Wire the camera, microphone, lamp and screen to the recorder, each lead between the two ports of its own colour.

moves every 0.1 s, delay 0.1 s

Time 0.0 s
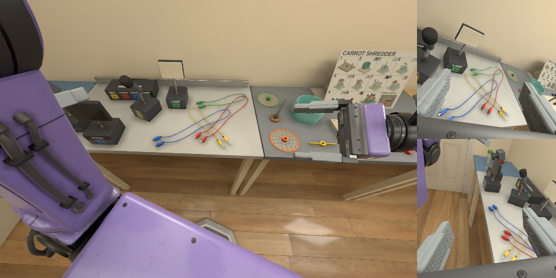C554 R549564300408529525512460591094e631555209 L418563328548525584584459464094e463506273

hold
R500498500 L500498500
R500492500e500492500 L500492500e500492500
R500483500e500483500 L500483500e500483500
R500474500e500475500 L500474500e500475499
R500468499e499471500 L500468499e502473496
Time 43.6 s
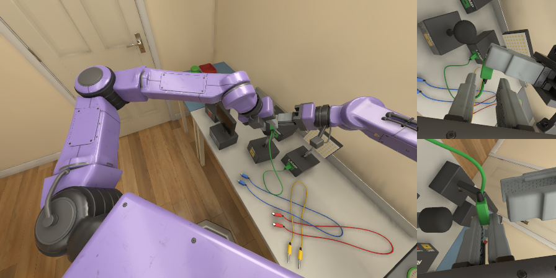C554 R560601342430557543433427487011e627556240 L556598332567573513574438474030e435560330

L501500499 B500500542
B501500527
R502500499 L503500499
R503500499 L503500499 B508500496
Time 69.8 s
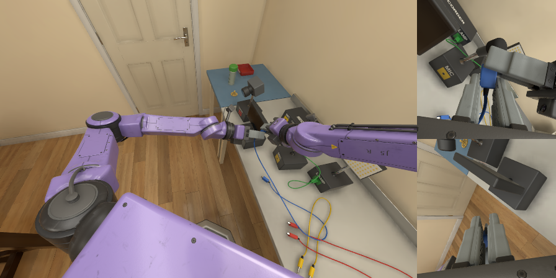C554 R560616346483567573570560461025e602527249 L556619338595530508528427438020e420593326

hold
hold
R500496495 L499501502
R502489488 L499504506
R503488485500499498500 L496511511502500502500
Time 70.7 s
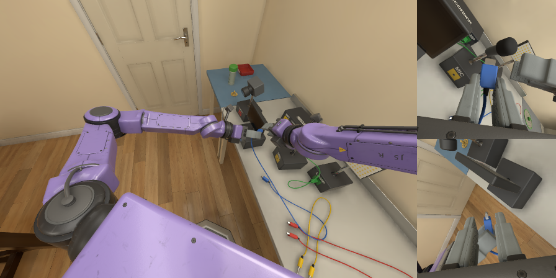C554 R560613342484567572573557463026e600523246 L554624343593535509531433433020e421587328

R492538526500488481500 L485538530515506517500e538426510
R492540526500488480500 L483537530515507518500e554419506
R492540524500488481500e466518541 L481536533516507519500e560425500
R494541523500488481500e463520538 L480536533515508519500
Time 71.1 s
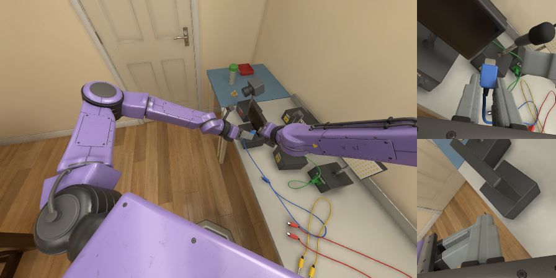C554 R558627351491571570589537475000e589529262 L549638353585552510537454419020e437560330

R495541522499488481500e463522535 L480537531514509519500
R498542523499488480500 L481537531513509518500
R502542523498488480500 L481537530513510518500
R505541522498488481500 L484538528513511518500
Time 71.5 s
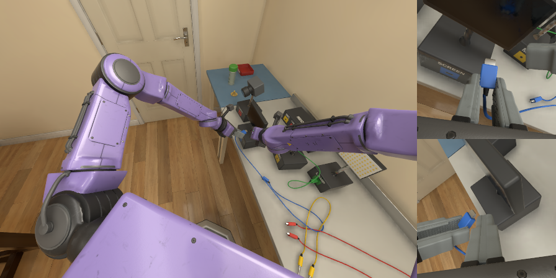C554 R556639358496572569597518486000e580535271 L543649363575565511536474410020e451552329

R508539521498488482500 L486539525512511518500
R507535517498490485500 L493539519510510517500
R505531510499493489500 L500538512508508514500
R502524504499496494500 L504530505506506509500
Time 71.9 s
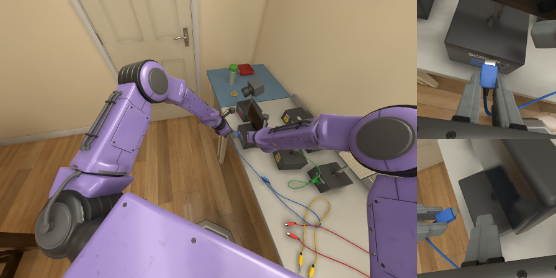C554 R558653365502574567600497500000e570545279 L538662372562578512527493404020e467554327

R501516501 L504518501
R501509500
hold
hold
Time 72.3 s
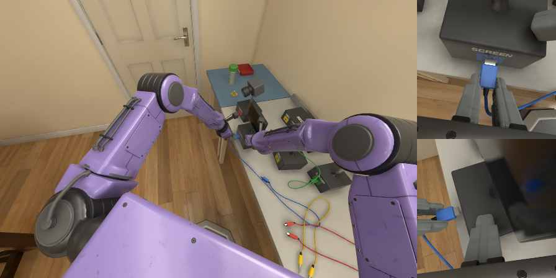C554 R558660366503575566600492504000e568551282 L539670373556582513522500402020e473559326

hold
hold
L499505500499501500500
L499510500
L499515500
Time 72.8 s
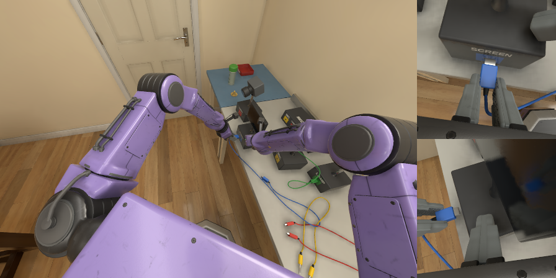C554 R558660367504574567600492504000e568551282 L539670373556582513522500402020e474560327

L500516501
L502511501
L505506501
L506501501
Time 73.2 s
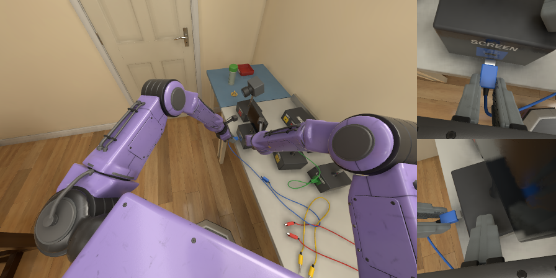C554 R559660366504575567600492504000e568551282 L539675373556582512521499402020e474564327

L507500501
R499503500 L508500502
R499506500 L509500503
R498508499 L512501503
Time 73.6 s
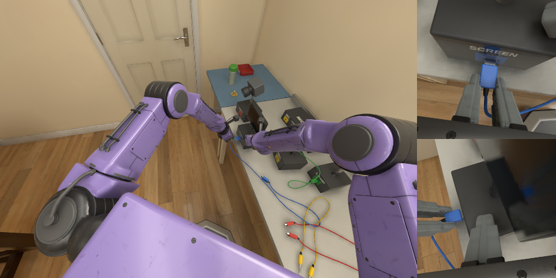C554 R559660367504574567600492504000e568551282 L541675374556582512521500402020e476565327

R498510499 L515501504
L517501504
L518501504
L518501504500501499500
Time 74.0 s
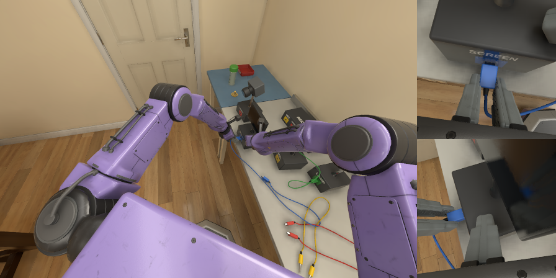C554 R560660367505573568600491503000e570552283 L544675375555582512522500402020e481567326

L515501503
hold
hold
R500507500 L508501501
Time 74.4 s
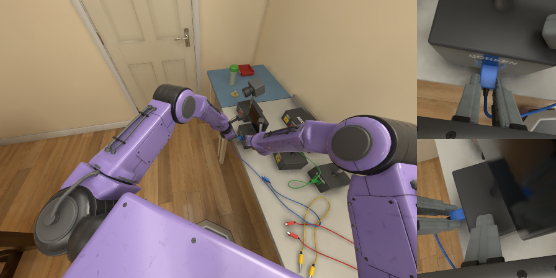C554 R560660367505573568599490503000e570552283 L545675375555583512522500402020e482567326

R500503500 L501501500500501498513
R500500500 L500501499
R500498499499500501500
R500497500 L500501500
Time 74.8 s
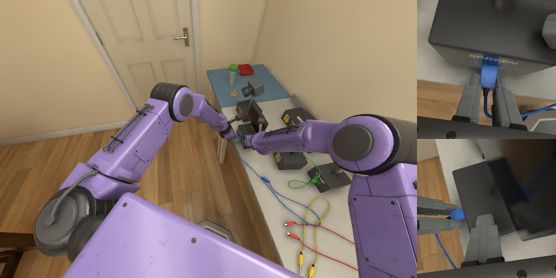C554 R558660366504574567600492504000e568551282 L543675374555583512522499402020e478565326

hold
R499498501
hold
L499500500
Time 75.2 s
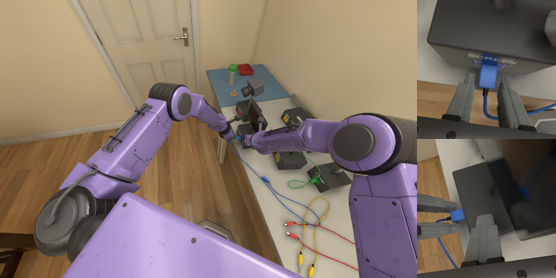C554 R558659366504574567600492503000e568550282 L543675374556582511521499402033e478566326

hold
hold
hold
R501501499 L501500500
